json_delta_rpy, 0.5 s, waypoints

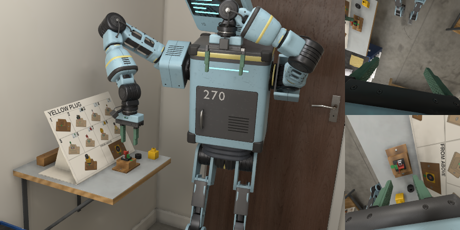R 289 -361 112, -2 1 -100, -20 -98 -1, 50. L 372 25 461, 0 0 -100, 0 100 0, 110. Base. Camera 1861 275 714, -92 -27 -27, -29 96 5

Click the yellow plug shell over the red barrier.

{"right": {"position": {"x": -5.6, "y": 2.2, "z": 2.4}, "rotation": {"roll": -0.1, "pitch": -0.4, "yaw": 0.0}}, "left": {"position": {"x": -6.9, "y": 2.1, "z": 2.2}, "rotation": {"roll": -0.1, "pitch": -0.4, "yaw": 0.0}}, "base": {"forward": -102.4, "left": 28.9, "turn_left": 0.0}}
